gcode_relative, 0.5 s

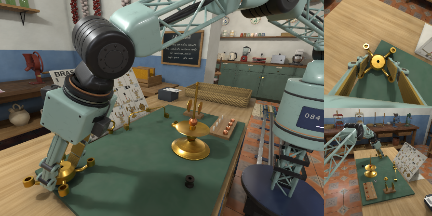R 1042 -652 51, 16 -42 -89, -93 -36 0, 70. Camera 1180 -260 355, -79 -50 -35, -55 84 3

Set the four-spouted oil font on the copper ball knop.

G91 G1 X0.2 Y0.1 Z3.4 A0.0 B0.0 C0.0 S47.4
